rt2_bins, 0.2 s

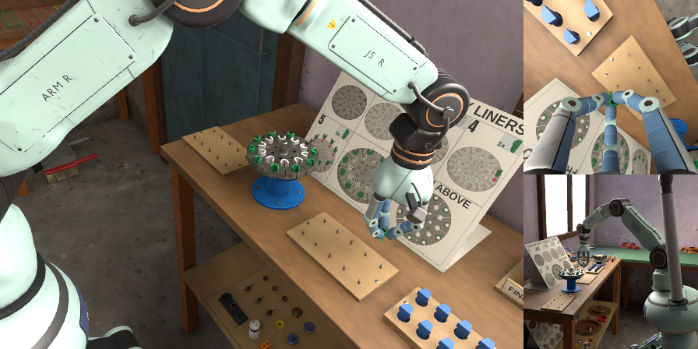R 511 -252 91, 1 0 -100, -34 94 -1, 6, tips 0 -10 146, 10 5 146, -10 6 145. Base. Camera 16 -510 568, 50 62 -60, 81 -59 7

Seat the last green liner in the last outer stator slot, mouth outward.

0 132 154 143 128 127 47 255 128 128 128 128 128 128 128 128 128 128 128 128
